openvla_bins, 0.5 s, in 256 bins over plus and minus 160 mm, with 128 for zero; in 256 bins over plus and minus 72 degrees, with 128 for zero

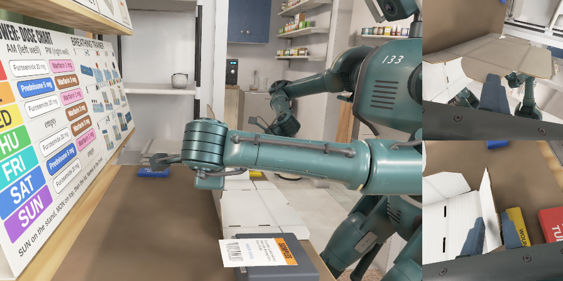R 88 84 1046, -75 65 9, -8 -23 97, 26. L 10 45 643, 9 18 98, 7 -98 18, 0. Base. Camera 387, 3 -97 -24

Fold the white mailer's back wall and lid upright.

139 105 128 130 131 110 94 171 136 169 87 112 133 93 128 128 128
